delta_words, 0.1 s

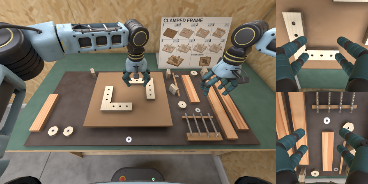R 321 377 305, 0 99 -13, -100 0 -1, 61, tips 19 -39 131, 19 39 131, -19 39 131, -19 -38 131. L -7 391 368, 0 100 2, -100 0 -1, 54, tips 19 35 131, 19 -35 131, -19 -35 131, -19 35 131. Base. Head 0 52. Camera 528, 0 79 61, 100 0 0

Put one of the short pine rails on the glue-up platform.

R left 6 down 20 away 14 tipaway 2 close 9t500507499i500492499m500492499r500508499 L left 69 up 13 near 11 tipnear 1 open 1t500500500i500500500m500500500r500500500 E500500
